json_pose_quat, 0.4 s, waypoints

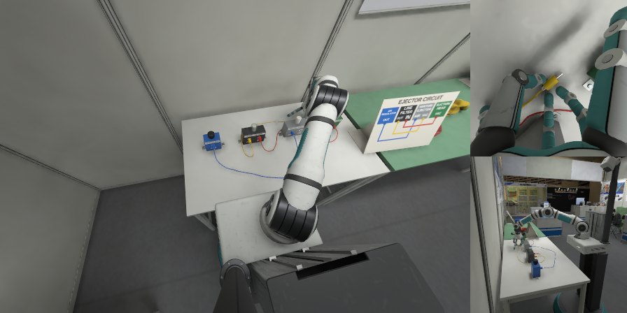R 629 -445 22, -4 -17 -98, -98 20 0, 27, tips 0 -21 146, 113 -37 129, 13 17 147, -12 17 146, -113 -37 129. Base. Camera 9 170 776, 50 -11 -86, -21 -98 0
{"arm": {"position": [0.629, -0.445, 0.022], "rotation": [0.069, 0.629, -0.773, 0.054], "gripper": 0.027, "thumb": [0.000, -0.021, 0.146], "index": [0.113, -0.037, 0.129], "middle": [0.013, 0.017, 0.147], "ring": [-0.012, 0.017, 0.146], "little": [-0.113, -0.037, 0.129]}, "base": [0.000, 0.000, 0.000]}

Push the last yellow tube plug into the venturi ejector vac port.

{"arm": {"position": [0.629, -0.445, 0.012], "rotation": [0.069, 0.629, -0.773, 0.055], "gripper": 0.028, "index": [0.112, -0.037, 0.130], "middle": [0.013, 0.018, 0.146], "ring": [-0.013, 0.017, 0.147]}}
